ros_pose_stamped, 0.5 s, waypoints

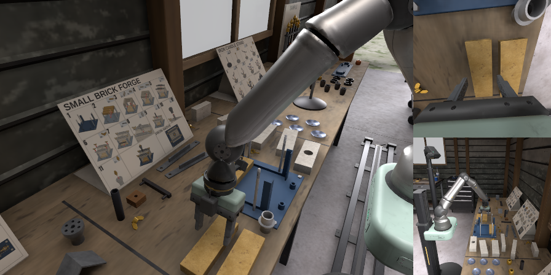R 442 362 59, 0 17 -99, -100 3 0, 66. Base. Camera 242 708 556, 45 -72 -52, -85 -53 0
pose: {position: {x: 0.4417, y: 0.3622, z: 0.0594}, orientation: {x: -0.695, y: 0.714, z: 0.060, w: 0.061}}
gripper: {position: 0.0664}
base: {forward: 0.0000, left: 0.0000, turn_left: 0.000}

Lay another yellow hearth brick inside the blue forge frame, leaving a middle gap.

pose: {position: {x: 0.4424, y: 0.3621, z: 0.0256}, orientation: {x: -0.695, y: 0.713, z: 0.062, w: 0.064}}
